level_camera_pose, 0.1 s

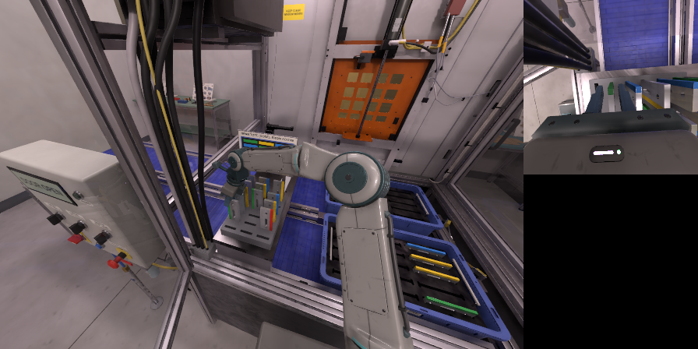R -135 506 523, -30 95 11, 33 0 94, 27. Base. Head 16 35. Camera 1615, 0 58 81, 100 0 0
R466626381470595511533500594027 B500500500 E500500

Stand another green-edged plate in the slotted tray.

R466628381469595511533500594027
